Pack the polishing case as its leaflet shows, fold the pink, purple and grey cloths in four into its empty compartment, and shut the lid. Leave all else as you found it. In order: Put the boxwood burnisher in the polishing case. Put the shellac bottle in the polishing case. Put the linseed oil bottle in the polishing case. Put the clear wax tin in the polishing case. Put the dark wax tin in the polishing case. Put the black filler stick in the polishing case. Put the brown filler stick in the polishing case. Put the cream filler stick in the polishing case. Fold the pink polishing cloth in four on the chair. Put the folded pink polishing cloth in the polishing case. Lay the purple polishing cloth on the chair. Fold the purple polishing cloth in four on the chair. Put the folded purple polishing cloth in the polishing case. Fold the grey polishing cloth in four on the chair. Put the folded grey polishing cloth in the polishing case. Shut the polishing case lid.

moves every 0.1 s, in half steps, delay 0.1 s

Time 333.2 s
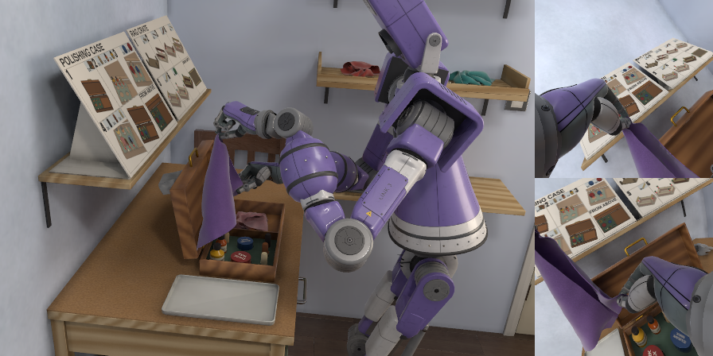C523 R486648572435547440428487568000t516540623i517553624m507545563r490543556e585657634 L474605554442572538560569460000t515459622i516445624m506455563r490457555e546633474

R498482530522482494500 L500510498498510498500
R498482530522482496500 L498510498498510498500
R496482530522482496500 L498508498500510500500
R496482532522482494500 L500510496500510500500
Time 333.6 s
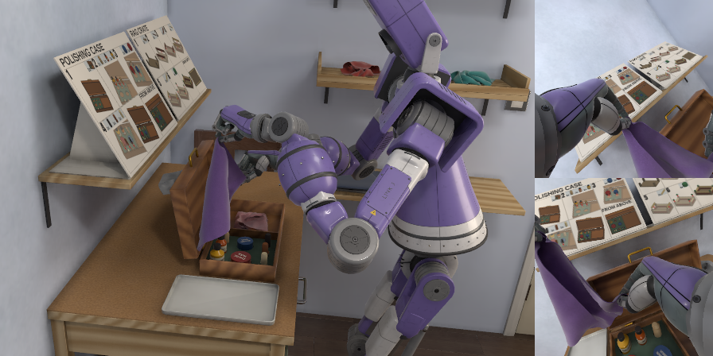C523 R486644579445559441419479555000t516541623i517553624m507545563r490543556e579651646 L474607554446573542558568455000t515459622i516445624m506455563r490457555e547631470

R498482530520482494500 L500510498498510498500
R498482530520482496500 L500510498498510498500
R498480530522482496500 L500510498500510498500
R498480526522484496500 L500510498500510498500
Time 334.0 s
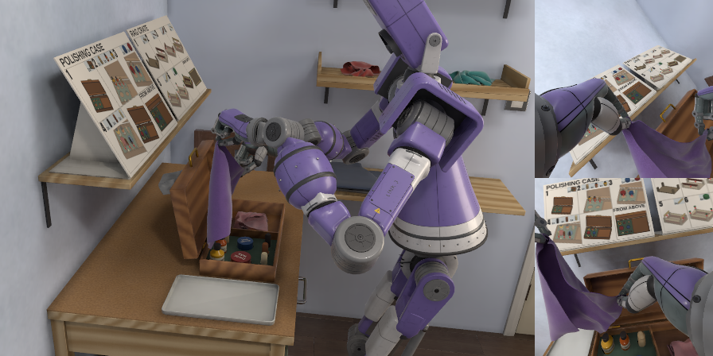C523 R486641586455570445412475540000t515541623i517553624m507545563r490543556e574642657 L475609553450574545555567450000t515459622i516445624m506455563r490457555e548628467

R496480522522488500500 L500512498498510498500
R496480518524492506500e484468524 L498514498498508498500
R498478516524494508500e486472520 L500512498498508498500
R498478516524494510500e486476516 L500514500498508498500
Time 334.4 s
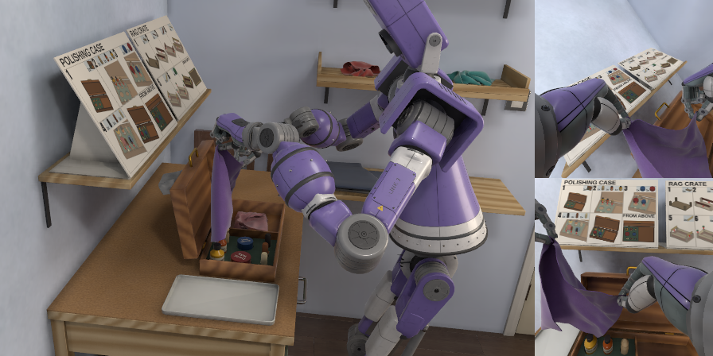C523 R485637590456578455410466528000t515541623i517553624m507545563r490543556e570635663 L475612553454575547552566446000t516459622i516445624m506455563r490457555e549626464

R498478514524494510500 L500516500496508496500
R498476514526494510500 L500514500496508496500
R498476514524494510500 L500512498498508498500
R498478514524494510500 L502516498498508498500
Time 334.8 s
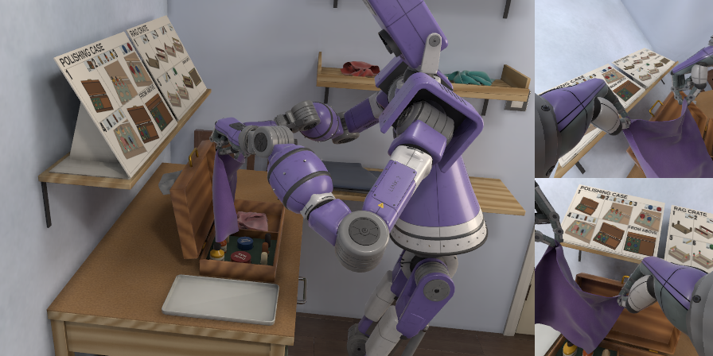C523 R484632594452582468412455517000t515541623i517553624m507545563r490543556e567630666 L475615553459577548550563441000t516459622i516445624m506455563r490457555e549624462

R498478514524496510500 L502516500496506498500
R498478514524496510500 L500516500496506498500
R498478514524494510500 L500516500498508498500
R498478514524494508500 L502514500498508498500
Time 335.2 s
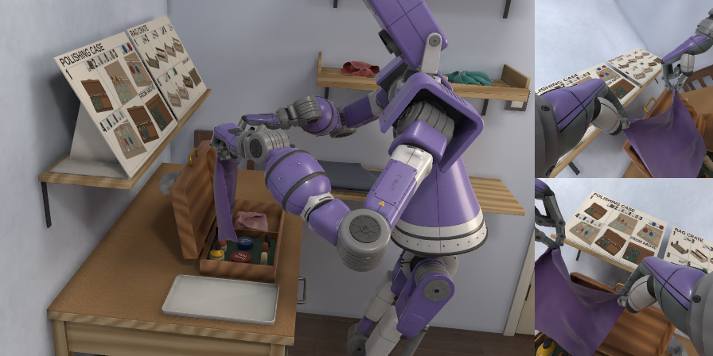C523 R484627598447583482416446504000t515541623i517553624m507545563r490543556e566626668 L475619553463579549548561437000t516459622i516445624m506455563r490457555e549622461

R498478514524494508500 L502514500498508498500
R498482512522494508500 L500514500498506498500
R498486510514496506500 L500510500498504498500
R500492506508498504500 L500506500498504498500
